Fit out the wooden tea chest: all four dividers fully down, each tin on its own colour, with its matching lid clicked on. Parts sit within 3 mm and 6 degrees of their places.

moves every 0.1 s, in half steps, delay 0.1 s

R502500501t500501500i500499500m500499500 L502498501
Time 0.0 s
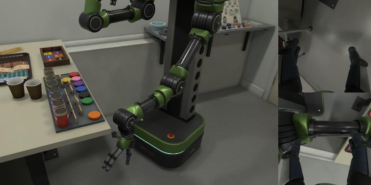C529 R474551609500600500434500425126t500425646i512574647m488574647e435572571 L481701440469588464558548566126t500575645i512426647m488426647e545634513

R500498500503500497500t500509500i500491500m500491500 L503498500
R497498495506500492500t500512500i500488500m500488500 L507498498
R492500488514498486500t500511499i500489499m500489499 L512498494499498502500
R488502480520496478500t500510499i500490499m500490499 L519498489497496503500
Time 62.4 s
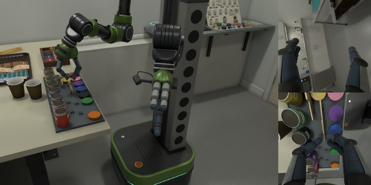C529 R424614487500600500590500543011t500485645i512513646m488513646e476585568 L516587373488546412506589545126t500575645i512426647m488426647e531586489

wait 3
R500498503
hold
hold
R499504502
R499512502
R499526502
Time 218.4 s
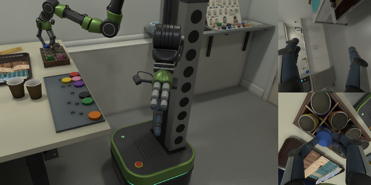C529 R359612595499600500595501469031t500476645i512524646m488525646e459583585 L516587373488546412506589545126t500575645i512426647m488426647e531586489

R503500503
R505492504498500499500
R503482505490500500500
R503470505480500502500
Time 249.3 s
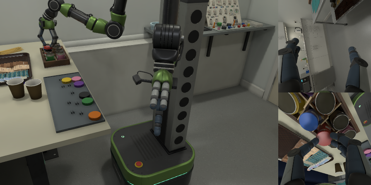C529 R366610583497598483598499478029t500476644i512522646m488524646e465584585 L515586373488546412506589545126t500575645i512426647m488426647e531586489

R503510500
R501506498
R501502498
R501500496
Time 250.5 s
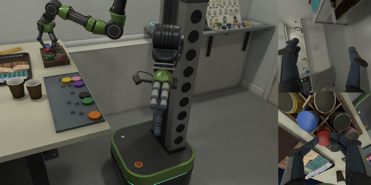C529 R366613581500600496598499478029t500476644i512522646m488524646e465584583 L515587373488546412506589545126t500575645i512426647m488426647e531586489

R502500504
hold
hold
hold
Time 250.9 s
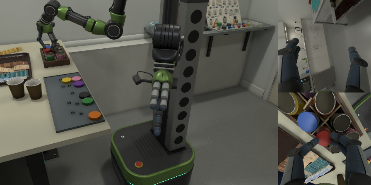C529 R366614582501600500598499478029t500476644i512522646m488524646e464584583 L515587373488546412506589545126t500575645i512426647m488426647e531586489

R502506501
R502514501
R502520501
R502524501
R502532501t500519493i500485495m500484495
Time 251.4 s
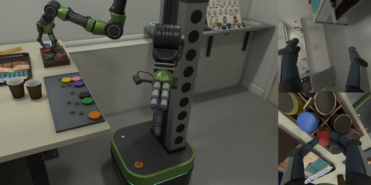C529 R365614582500600500598500478029t500476644i512522646m488524646e465584583 L516587373488546412506589545126t500575645i512426647m488426647e531586489

R502538501t500521492i500482494m500482494
R503538503t500523490i500480493m500480493
R504534501
R504524501
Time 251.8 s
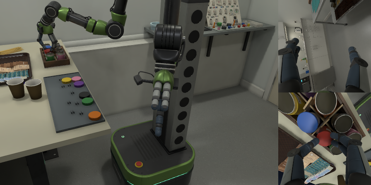C529 R365615582499600500598501478029t500477643i512523646m488524646e465584583 L516587372488546412506589545126t500575645i512426647m488426647e531586489

R503512500
R502504501
R502498501
hold
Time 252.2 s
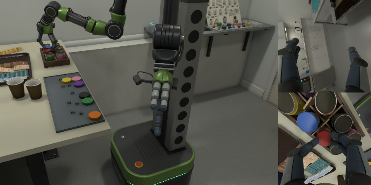C529 R365615582500600500598500478029t500477643i512523646m488524646e465584583 L515587373488546412506589545126t500575645i512426647m488426647e531586489

R504498501
Rt500521493i500482494m500482495
Rt500515495i500486496m500486496
hold
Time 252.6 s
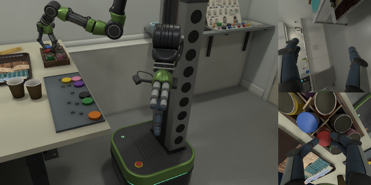C529 R366615582500600500598500478029t500477644i512522646m488524646e465584583 L515586373488546412506589545126t500575645i512426647m488426647e531586489

Ri500487496m500487496
Rt500511497i500491497m500491497
Rt500502500i500499499m500498499
Rt500496501i500504500m500503500
Rt500495502i500506501m500504501
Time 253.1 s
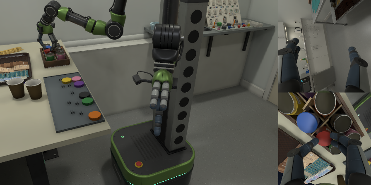C529 R366615582500600500598500478030t500476644i512522646m488524646e465584583 L515586373488546412506589545126t500575645i512426647m488426647e531586489

Rm500504501
R500498500t500496501
R500492500t500497501i500501500m500501500
R503484497
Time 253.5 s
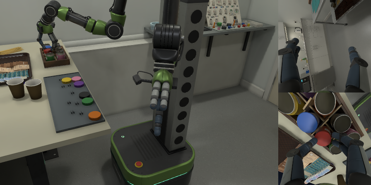C529 R366614582500600500598500478038t500472646i512527647m488527647e465584583 L515587373488546412506589545126t500575645i512426647m488426647e531586489

R513474484
R528466466t500501500
R546466439t500502499
R561470418
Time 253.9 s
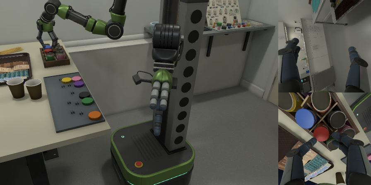C529 R368610578500600500598500478040t500470646i512527647m488528647e465584582 L515586373488546412506589545126t500575645i512426647m488426647e531586489

R572478401
R576482392
R580488387
R580490387
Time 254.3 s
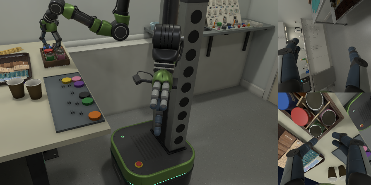C529 R380606561500600500598500478038t500472645i512527647m488528647e472585581 L516587373488546412506589545126t500575645i512426647m488426647e531586489

R582492389
R582492389
R582494389
R580496387
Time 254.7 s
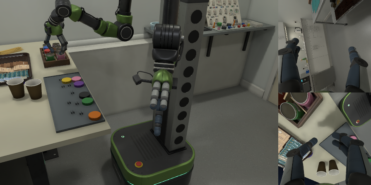C529 R394605541500600500598500478038t500472645i512527647m488528647e476586579 L515587373488546412506589545126t500575645i512426647m488426647e531586489

R580498387
R580500387
R580500390
R579500389
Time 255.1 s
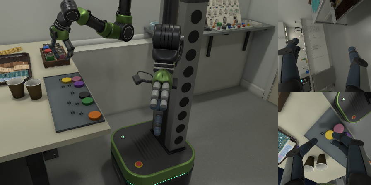C529 R408605521500600500598500478038t500472645i512527647m488528647e477586576 L515587373488546412506589545126t500575645i512426647m488426647e531586489

R580502390
R580504387
R582506389
R580506387
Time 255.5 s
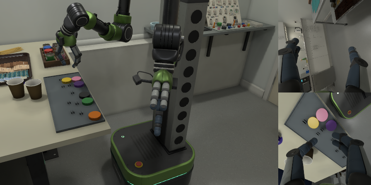C529 R421605501500600500598500478038t500472645i512527647m488528647e475585568 L515587372488546412506589545126t500575645i512426647m488426647e531586489

R580508390
R580510390
R578514393
R574518398
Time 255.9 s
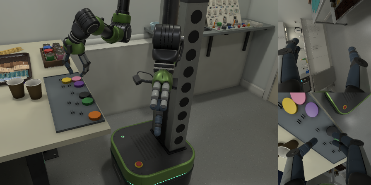C529 R435607481500600500598500478038t500472645i512527647m488528647e475582556 L516587372488546412506589545126t500575645i512426647m488426647e531586489

R562526414
R549534432
R530548460
R515558484
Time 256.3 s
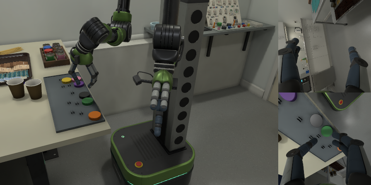C529 R446612466500600500598500478038t500472645i512527647m488528647e477578545 L516587372488546412506589545126t500575645i512426647m488426647e531586489

R504554501
R502538504
R500520503
hold
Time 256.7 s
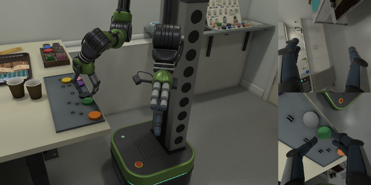C529 R447621465501600500598499478038t500472645i512527647m488528647e478578545 L515587373488546412506589545126t500575645i512426647m488426647e531586489

hold
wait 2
R500502503
R502508504
R502520504
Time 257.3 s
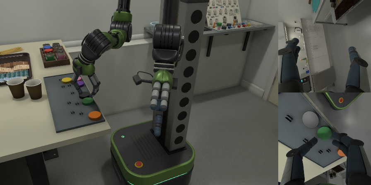C529 R446622465501600500598499478038t500472645i512527647m488528647e478578545 L516587372488546412506589545126t500575645i512426647m488426647e531586489

R502528504
R502530504
R500526503
R500520503
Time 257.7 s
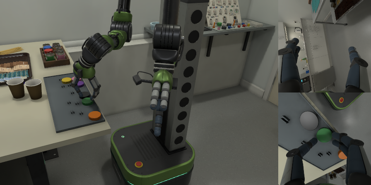C529 R447626465501600500598499478038t500472645i512527647m488528647e478578546 L516587372488546412506589545126t500575645i512426647m488426647e531586489

R500512503
R500506503
hold
hold
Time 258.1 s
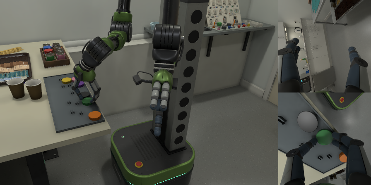C529 R447629465501600500598499478038t500472645i512527647m488528647e478578547 L516587372488546412506589545126t500575645i512426647m488426647e531586489

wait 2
Rt500505500i500495500m500495500
hold
Rt500499500i500498500m500495500
Rt500504499i500496499m500496499
Rt500507498i500494498m500495498
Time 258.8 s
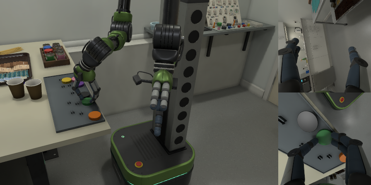C529 R447629465501600500598499478033t500474646i512525647m488524647e478578546 L516587372488546412506589545126t500575645i512426647m488426647e531586489

Rt500508498
Rt500507498i500494498m500495498
Rt500507498i500493498
Rt500508498m500494498
Rt500509498i500492498m500493499
hold
Rt500511497i500490498m500491498
R502498501
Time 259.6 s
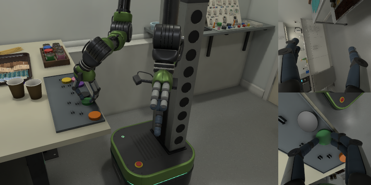C529 R447629465500600500598500478030t500477645i512524647m488523647e478578546 L516587372488546412506589545126t500575645i512426647m488426647e531586489

Rt500512496i500489497m500490497
R502492501
R500484503t500514495i500488496m500489496
R500468503
R500450503t500516495i500486496m500487496
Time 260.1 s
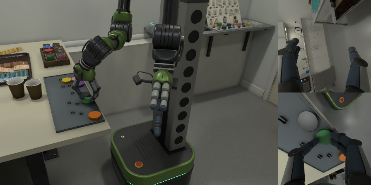C529 R447627465501600500598499478029t500477645i512524647m488523647e478578546 L516587372488546412506589545126t500575645i512426647m488426647e531586489

R502428501
R502406501t500518493i500485495m500486495
R500398503
R500398503t500519493i500484495m500485495
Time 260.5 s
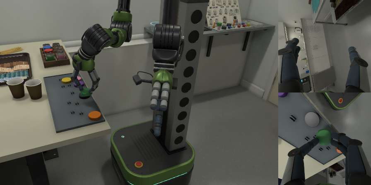C529 R447614465500600500598499478029t500477645i512524647m488523647e477578545 L516587372488546412506589545126t500575645i512426647m488426647e531586489

R490416515t500520492i500483494m500484494
R476436537499500502500
R457456563t500521491i500482493m500483494
R441470586496500502500
